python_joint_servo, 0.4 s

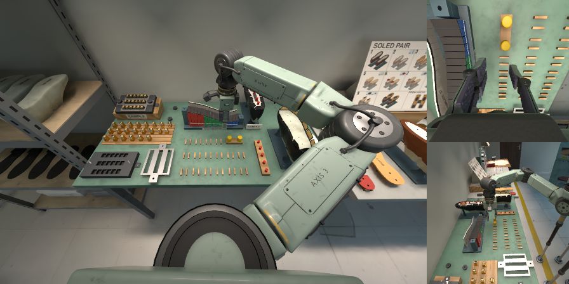R joints 59 104 -82 106 -74 94 -44, 701 -36 118, 1 0 -100, -100 -3 -1, 42. Torso joints 618. Base. Head 1 50. Camera 233 1 543, 64 1 -77, 2 -100 0
arm.servo_j([1.031, 1.816, -1.424, 1.842, -1.298, 1.637, -0.760])
arm.gripper.move(0.042)
torso.move(0.618)
base.move(0.000, 0.000, 0.000)
head.move(0.020, 0.878)

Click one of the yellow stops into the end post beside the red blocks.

arm.servo_j([1.124, 1.761, -1.476, 1.924, -1.360, 1.592, -0.787])
